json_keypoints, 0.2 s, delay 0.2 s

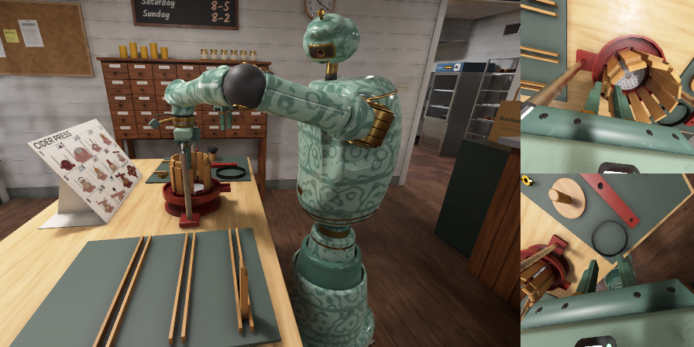R 420 -309 230, 0 1 -100, -59 -81 -1, 34. L 544 40 177, 0 0 -100, 3 -100 0, 22. Base. Camera 417 831 442, -13 -93 -36, -99 13 2
{"right": {"points": [419.7, -309.9, 349.9, 436.1, -286.9, 230.2, 404.1, -330.3, 229.6]}, "left": {"points": [544.6, 40.7, 297.0, 545.0, 19.6, 177.1, 543.6, 61.4, 177.0]}, "base": [0.0, 0.0, 0.000]}

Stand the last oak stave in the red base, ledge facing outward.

{"right": {"points": [419.8, -309.8, 350.0, 436.2, -286.8, 230.3, 404.2, -330.2, 229.7]}, "left": {"points": [544.3, 41.2, 312.0, 544.8, 20.1, 192.1, 543.4, 61.9, 192.0]}}
